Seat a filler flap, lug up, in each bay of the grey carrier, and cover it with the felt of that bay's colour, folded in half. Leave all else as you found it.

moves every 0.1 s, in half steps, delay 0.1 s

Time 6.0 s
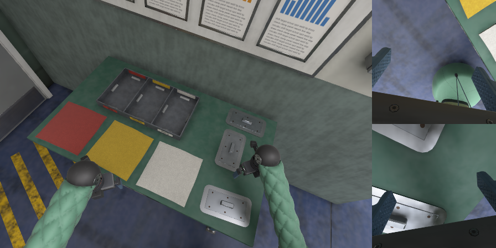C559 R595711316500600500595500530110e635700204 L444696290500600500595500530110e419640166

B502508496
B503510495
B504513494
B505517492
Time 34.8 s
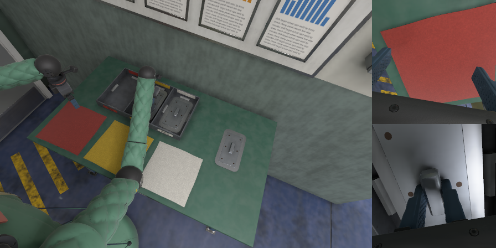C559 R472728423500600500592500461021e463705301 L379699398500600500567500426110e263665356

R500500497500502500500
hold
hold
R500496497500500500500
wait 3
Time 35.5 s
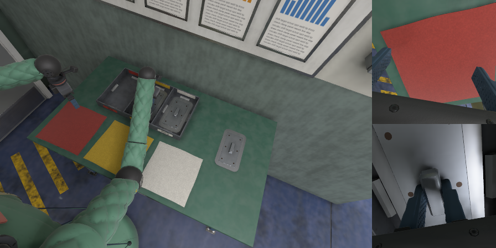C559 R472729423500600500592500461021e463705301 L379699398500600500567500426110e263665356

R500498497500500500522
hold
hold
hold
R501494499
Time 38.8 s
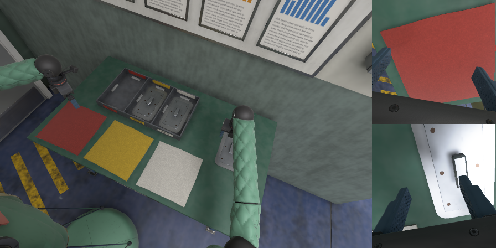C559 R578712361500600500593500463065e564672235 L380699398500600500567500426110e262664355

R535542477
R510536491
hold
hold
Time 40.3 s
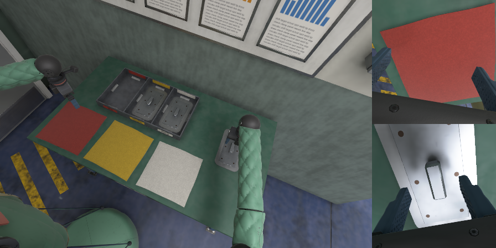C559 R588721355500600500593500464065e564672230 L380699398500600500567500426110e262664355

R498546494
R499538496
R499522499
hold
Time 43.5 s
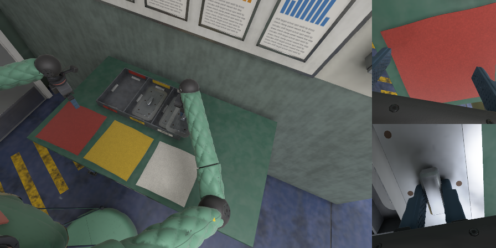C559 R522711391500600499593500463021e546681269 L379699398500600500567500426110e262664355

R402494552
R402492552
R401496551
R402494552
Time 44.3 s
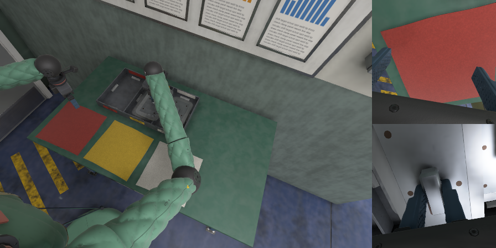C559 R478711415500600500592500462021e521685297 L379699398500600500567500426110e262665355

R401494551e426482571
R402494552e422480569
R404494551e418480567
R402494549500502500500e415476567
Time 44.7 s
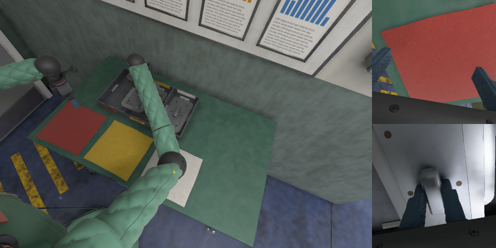C559 R458711426500600500592500462021e507682310 L379699398500600500567500426110e262664355

R401494551e412472567
R406498548e414470560
R421520541
R445542528
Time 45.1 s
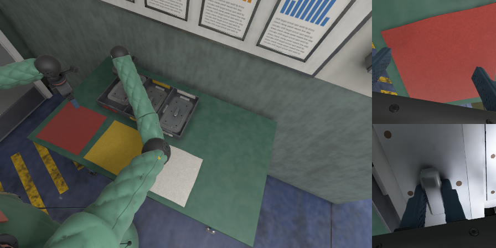C559 R438712437500600499592500461021e491678322 L379699398500600500567500426110e263665356

R471556512
R493550501
R504530496
hold
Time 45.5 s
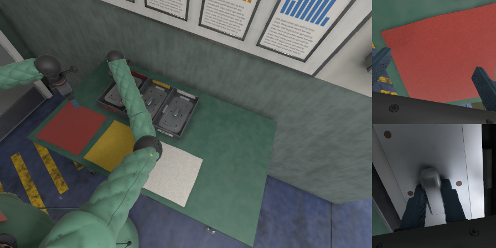C559 R432723440500600499592500461021e483679324 L379699398500600500567500426110e263665356

hold
hold
hold
hold
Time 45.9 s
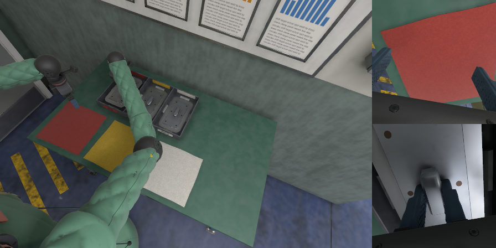C559 R432724440500600500592500461021e482679324 L379699398500600500567500426110e263665355

R503494497
R504494496
hold
hold
hold
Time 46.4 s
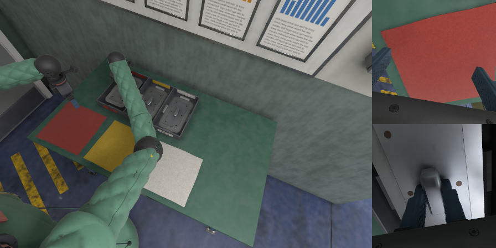C559 R433724440500600499592500461021e483679323 L379699398500600500567500426110e263665356

R502504496
R503514495
R503520495
R500516497
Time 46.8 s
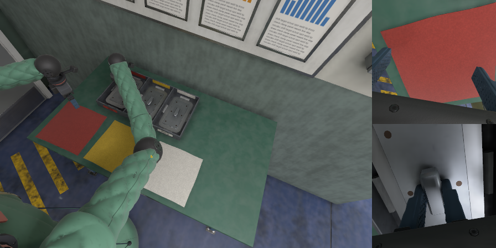C559 R433727440500600499592500461021e483680323 L379699398500600500567500426110e263665356

R500508497
hold
hold
R500494497
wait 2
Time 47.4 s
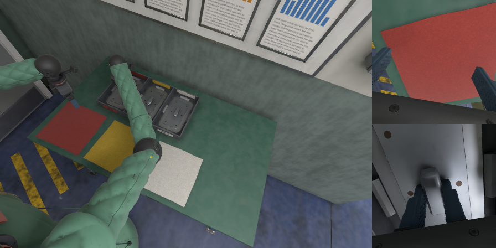C559 R433728440500600499592500461021e482681323 L379699398500600500567500426110e263665356

hold
hold
R502494496
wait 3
R500496497500500500522
hold
hold
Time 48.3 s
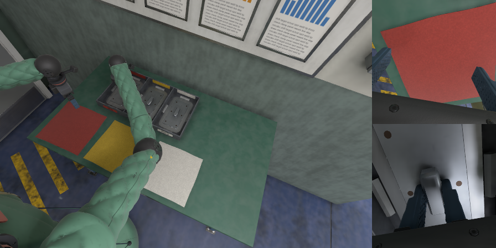C559 R433728439500600499592500461021e482681322 L379699398500600500567500426110e263665356

hold
R501494499
R501474499
R502448496
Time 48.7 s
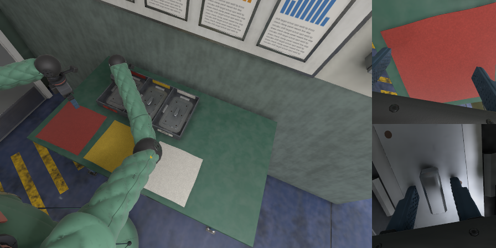C559 R433728440500600499592500461043e482681323 L379699398500600500567500426110e263665356

R500424476501500499500 L493498504500498500500
R500418452 L481502512500494500500
R498440422 L468504518500492500500
R495470398 L460506525500490500500
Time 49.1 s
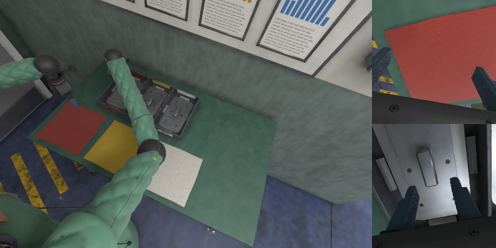C559 R433715435501600500592500461043e486681321 L378700399500600500568500427110e261664355

R488494387e533544444 L460508533500488500500
R481498388e554522455 L460510536500488500500
R471500389e571494472 L468510536500488500500
R464500393499498501500e577474485 L481508533500488500500
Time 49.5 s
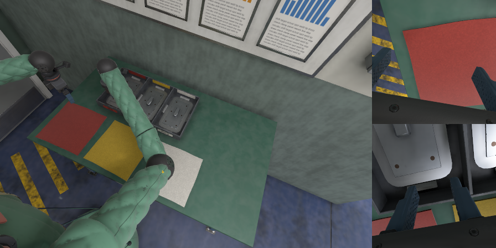C559 R430712411501600501592500461043e496689310 L368702407500600500575500433110e256660352

R457500394e572462497 L490508531500488500500
R451500397499500501508e562454509 L497508524501488501460
R442498402499500501500e547448520 L504508520501488501460
R432498403e520468517 L512508516500488500460
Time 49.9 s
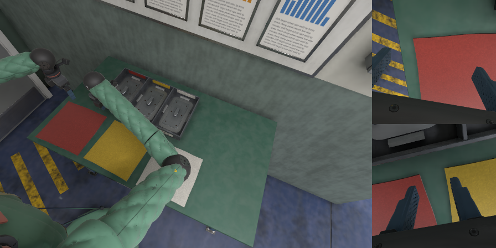C559 R420712390501600501592500462043e512682307 L366705413500600500580500440107e256661352

R426498408e500474521 L518510511500488500460
R422500412e483490520 L521510505500488500478
R417498419e465502521 L526508499501488499500
R411502424499498501500e458494532 L530510489501488499500
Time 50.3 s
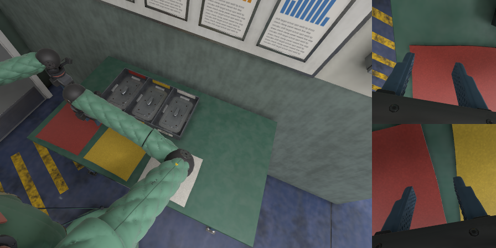C559 R407712375501600501592500462051e514676311 L369707416500600499584499446052e260664354

R409498437e450490540 L534508481501488501500
R403496445e435498539 L539508471501488501500
R398500452e429486550 L539510457500486500500
R396500461e423480552 L539514444500486500500
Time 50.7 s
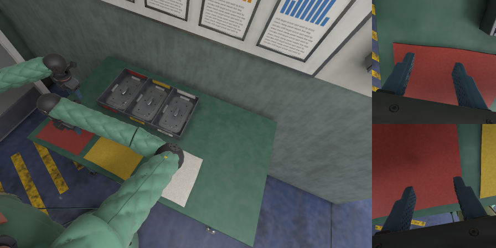C559 R385713360500600501593500463051e504677317 L377710412500600500589500455052e265669354

R407520473e424500532 L535534443500488500500
R422546478499498501500e430524509 L529556448500490500500
R453560486e453528496 L521564463500492500500
R481554493e478522490 L510556481
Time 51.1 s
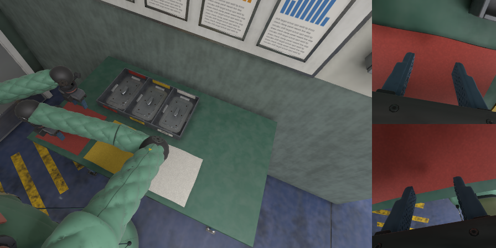C559 R369718355500600500593500463051e489676324 L383717402500600500593500462052e269676351

R497534497e492512491 L503534495
L500512497
R500500497
hold
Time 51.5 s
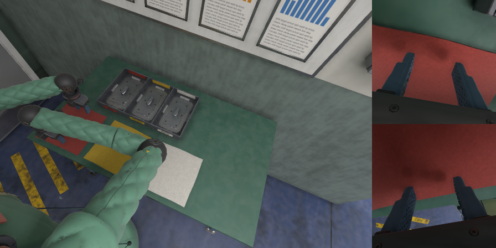C559 R366726354500600500593500463051e487679322 L384726400500600500593500464052e270679348

hold
L501496499
L504496499
L506494498
hold
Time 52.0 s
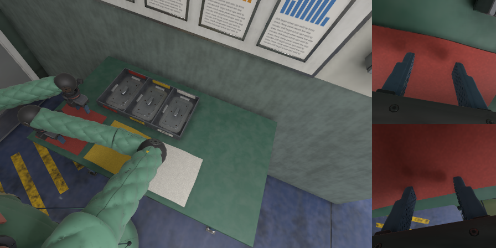C559 R366726354500600500593500464051e487679322 L384725400500600500593500464052e270679348

hold
hold
R500512500500502500500 L500514500500502500500
R500528500 L501530501
R500534500 L503536500
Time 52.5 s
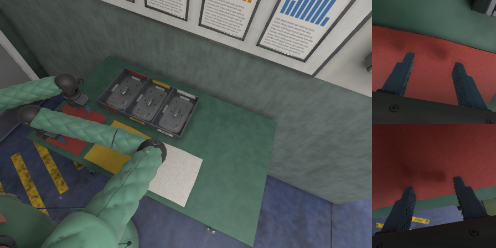C559 R366726355500600500593500463051e487680322 L384726400500600500593500463052e270679348

R501526501501500499460 L501526499500500500460
R501514499500500500460 L500516497500500500460
R501512499500500500490 L500512497500500500490
R501512499500500500490 L500510497500500500490
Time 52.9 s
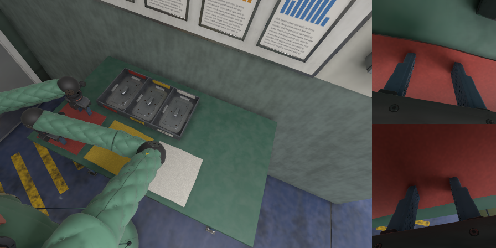C559 R366731355500600500593500463043e486681320 L385731400500600500593500463050e271681348

R501512499500500500493 L499510499500500500491
R501510499500500500490 L499510499500500500490
R503510497500500500495 L499510496500500500490
L499510496500500500495
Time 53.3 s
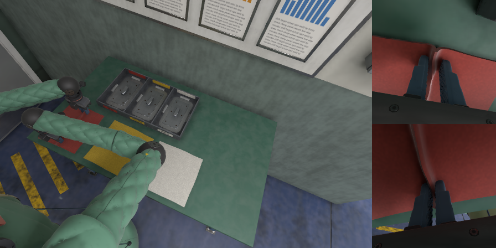C559 R366731355500600500593500463006e486681320 L385731401500600500593500463017e271681347

R502510496500502500492 L499510496500500500494
R502510496500500500495 L499510496499500501492
L499510496499502501495
hold
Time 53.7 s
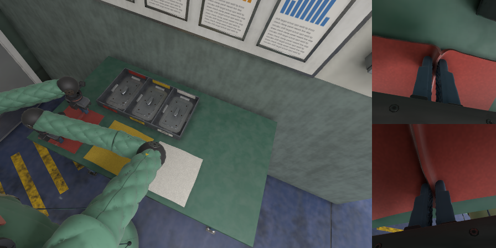C559 R366731355500600501593500462006e486682320 L385731401501600500593499463007e271681347

L500510494500500500500
hold
hold
R502480496 L500480494
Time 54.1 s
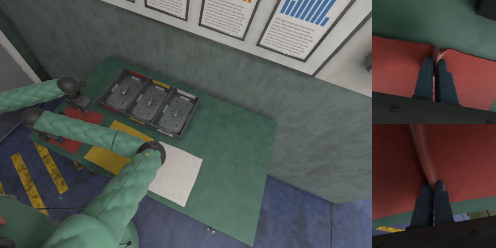C559 R366731355500600501593500463004e486681320 L385731401501600500593499463005e271681347

R502448496e499482517 L500448494500500500490
R500412497e499468525 L500412497
R500388497e495460531 L500386497
R500378494e499436547 L502376496e505464539
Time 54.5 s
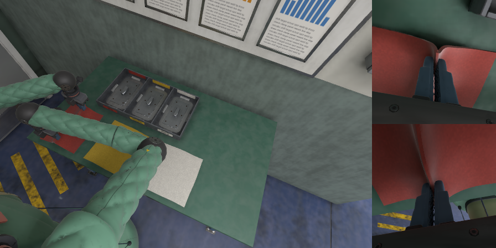C559 R366722355500600500593500463004e487679323 L384723401501600500593499463004e270679349

R502382496e510392571 L503382497e500444554
R508384509e517374573 L506384510e508442557
R517392525e517392555 L515392526e527458554
R532418551e529398541 L532418551
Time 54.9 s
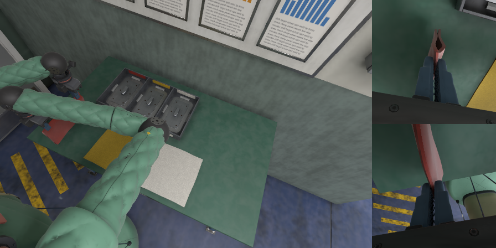C559 R366698356500600501593500463004e489660335 L385698401501600500593499463004e269668358

R548444575500502500500e538412528 L548444575
R558472590e538444509 L560472589e568466568
R558490593e531474499 L560490591501502501500e557438573
R557496594500502500500e524480497 L557494594e559450563
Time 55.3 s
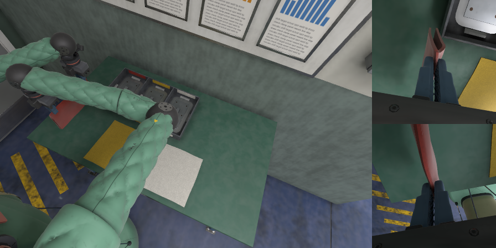C559 R375686370500600500593500462004e496643341 L394686415500600499593499463004e281664370

R557496594e523482499 L557496594e576480550
R557498591e517484498 L558498593e585496542
R560496594e516482500 L559496597
R562496597e511482501 L561496598
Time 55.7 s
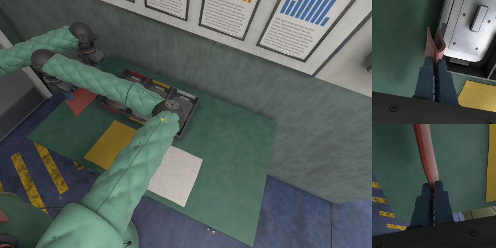C559 R386686390500600500592500462004e502638340 L406686435500600499593499462004e295657381

R561498596e501486504 L561498596
R558498593e495486507 L558500593503502500500
R555500593e491486508 L558500593
R548516575503502500500 L549516577
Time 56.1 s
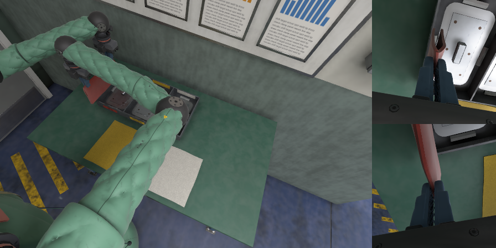C559 R401686413500600499592500462004e504634341 L420686459500600498592499461004e313654389

R541536558 L542536556
R528556526501502501500 L530558527504500502500
R521564503503500503500e496560480 L521564503504500504500
R525562486505500512500e520566466 L525562486508500512500
